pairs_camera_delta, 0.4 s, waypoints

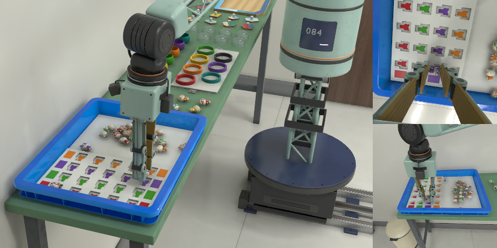R -107 105 1364, -8 87 49, 29 -45 85, 30. Camera 847, 3 -86 -51

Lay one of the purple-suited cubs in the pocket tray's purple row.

position x=+0 y=+13 z=+7 rotation rx=-0.1 ry=-0.1 rz=+0.0 grip=-2
